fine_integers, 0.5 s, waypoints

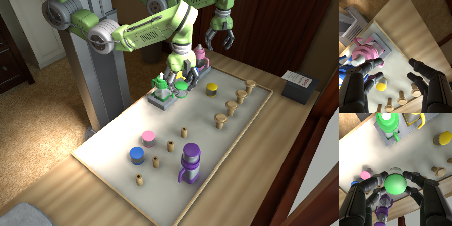R 497 -80 202, 1 0 -100, 48 88 1, 29, tips 19 -23 145, 18 23 145, -18 23 145, -18 -23 145. L 423 314 157, 0 1 -100, 66 75 0, 56, tips 18 36 147, 18 -36 147, -18 -36 147, -18 36 147. Base. Camera 883 -626 760, -43 54 -72, 78 62 0
49682,-7992,20168,7816,30313,122,2933,1870,-2281,14520,1842,2252,14530,-1842,2301,14534,-1842,-2269,14530,42331,31435,15703,-11075,-29336,-102,5595,1841,3587,14692,1842,-3608,14656,-1842,-3600,14654,-1842,3612,14684,0,0,0

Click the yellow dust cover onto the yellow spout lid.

39317,-3738,21089,5973,30831,36,1462,1833,-286,13722,1842,-554,13325,-1842,-582,13272,-1842,609,13269,47342,20669,13213,-10799,-29506,-13,5570,1840,3563,14688,1842,-3601,14662,-1842,-3600,14648,-1842,3577,14680,6,-4,0
